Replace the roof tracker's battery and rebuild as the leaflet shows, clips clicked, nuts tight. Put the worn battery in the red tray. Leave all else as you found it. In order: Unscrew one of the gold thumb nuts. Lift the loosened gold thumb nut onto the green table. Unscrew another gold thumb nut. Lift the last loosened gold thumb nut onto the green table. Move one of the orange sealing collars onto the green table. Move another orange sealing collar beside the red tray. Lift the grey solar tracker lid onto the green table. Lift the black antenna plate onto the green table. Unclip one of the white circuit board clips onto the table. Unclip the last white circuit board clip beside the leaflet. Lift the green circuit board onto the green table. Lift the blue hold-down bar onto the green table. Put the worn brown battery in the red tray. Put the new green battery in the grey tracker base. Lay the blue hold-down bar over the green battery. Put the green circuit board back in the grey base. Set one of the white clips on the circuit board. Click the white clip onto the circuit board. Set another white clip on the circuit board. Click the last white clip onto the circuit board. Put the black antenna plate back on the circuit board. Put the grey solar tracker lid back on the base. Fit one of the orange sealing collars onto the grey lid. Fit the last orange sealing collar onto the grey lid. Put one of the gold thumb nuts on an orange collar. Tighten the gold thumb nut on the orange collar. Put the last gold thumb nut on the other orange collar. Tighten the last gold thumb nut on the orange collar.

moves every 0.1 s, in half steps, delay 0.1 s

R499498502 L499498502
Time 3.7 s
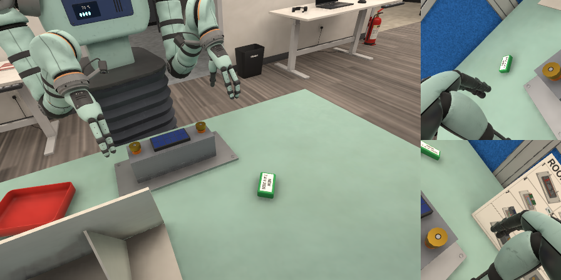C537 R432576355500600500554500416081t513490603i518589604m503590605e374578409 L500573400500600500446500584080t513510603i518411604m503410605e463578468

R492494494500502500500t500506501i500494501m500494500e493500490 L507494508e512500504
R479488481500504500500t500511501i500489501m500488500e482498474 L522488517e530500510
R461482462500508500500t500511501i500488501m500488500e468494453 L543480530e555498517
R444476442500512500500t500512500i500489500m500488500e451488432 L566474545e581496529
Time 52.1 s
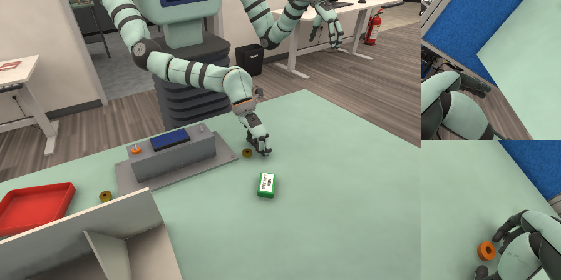C537 R522613379500600500540500408025t513514590i513565592m505537561e445554430 L583562448500600500461500592080t513510603i518411604m503410605e556572513

R491438500t500506499i501493498m500500497
R483424498t500501500i500499500m500500501
R464420495t500500501i500500501m500500501
R442424490500502500500i499502501m500500502e448504479
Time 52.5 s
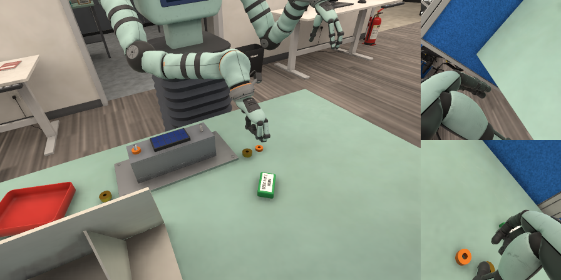C537 R520599379500600500540500408019t513517590i514561591m505537561e441554428 L583562448500600500461500592080t513510603i518411604m503410605e556572513

R422440486
R408458481i500501500
R402472480
R399480481
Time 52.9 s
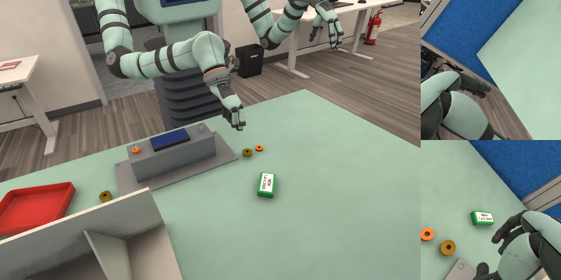C537 R503588375501600500539499408020t514517591i514562591m505537562e427557425 L583562447500600500461500592080t513510603i518411604m503410605e556572512

R397482480
R399482481e418494498
R399484481
R399484481
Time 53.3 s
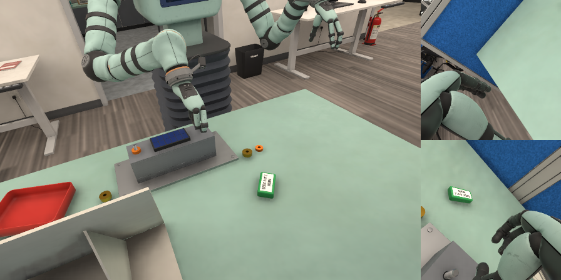C537 R481584371500600500540499408020t514517591i514562591m505537562e409558425 L583562448500600500461500592080t513510603i518411604m503410605e556572512

R402484480
R402484480
R401488482
R403496483
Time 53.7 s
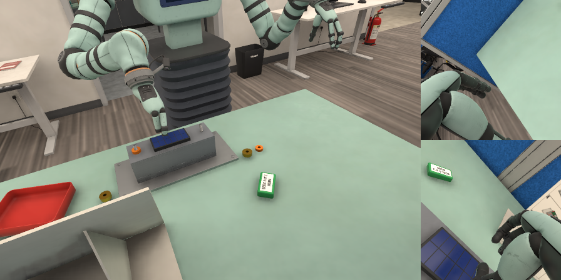C537 R459581366500600500540500408020t514517591i514562591m505537562e391555427 L583562447500600500461500592080t513510603i518411604m503410605e556572512

R422516486
R442536490
R469546495
R491548500
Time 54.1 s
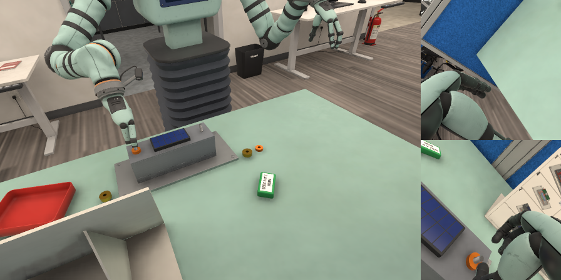C537 R443586362500600500539500408020t514517591i514562591m505537562e379552432 L583562447500600500461500592080t513510603i518411604m503410605e556572512

R501536503
R501520503
R501508503
hold
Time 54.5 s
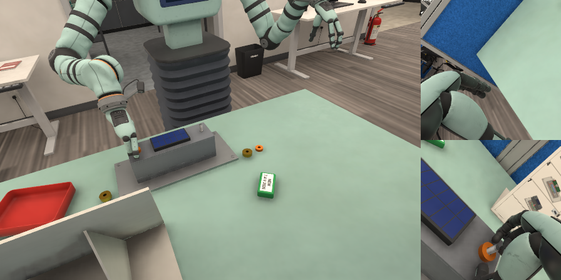C537 R443594362500600500539500408020t514517591i514562591m505537562e380555435 L583562447500600500461500592080t513510603i518411604m503410605e556572512

hold
Rt500499500
Rt500503500i500498501
Rt501509500i501492501
Rt501511500i501489501
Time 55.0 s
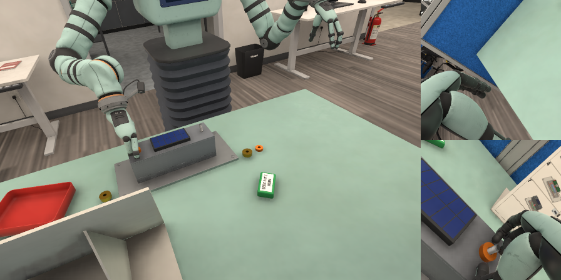C537 R443594362500600500539500408019t514518591i514562591m505537562e380555435 L583562447500600500461500592080t513510603i518411604m503410605e556572512

Rt500501499i500499499
Rt500501498i500499498m500500498
Rt501503498i501497498m500500497
R499496502
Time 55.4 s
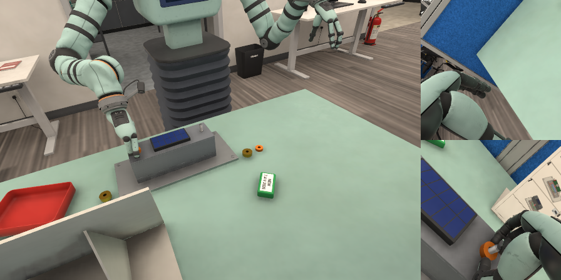C537 R443594363500600500539500408011t514524590i514556590m505537561e380555435 L583562447500600500461500592080t513510603i518411604m503410605e556572512

R499486502t501505499i501495499m500500497
R499474502t500504499i500496499
R501458503t500502500i500498500m500500497
R499450502i500499500
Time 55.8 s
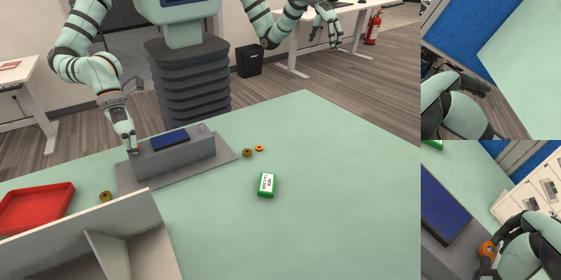C537 R443591363500600500539500408009t515525590i515555591m505537558e379554434 L583562447500600500461500592080t513510603i518411604m503410605e556572512

R491456495m500500498
R482468486i500498499
R467492473
R451514463
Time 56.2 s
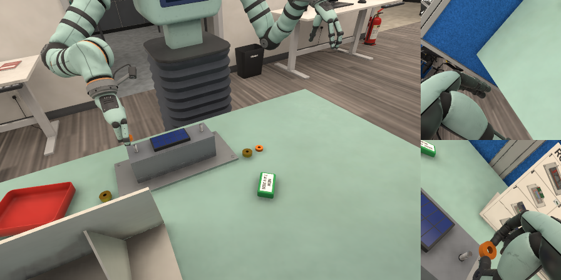C537 R440583360500600500539500408009t515525590i515555591m505537556e377551432 L583562447500600500461500592080t513510603i518411604m503410605e556572512

R443532459
R438544454t500503498i501497499
R438550454t500504498i501496499m500500499
R442552456i501495499
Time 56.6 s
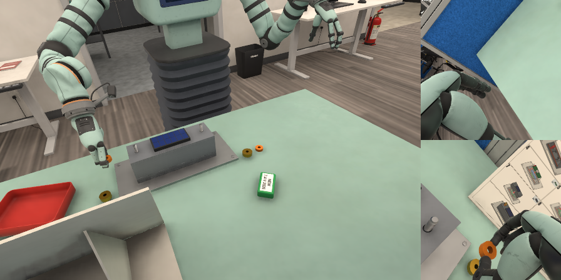C537 R427591350500600501540501408009t515525590i515555591m505537555e376549432 L583562447500600500461500592080t513510603i518411604m503410605e556572512

R447556459t500505499m500501498
R451558463t500505498i500495498
R466558475
R481552485t501506498i501494498m500500499
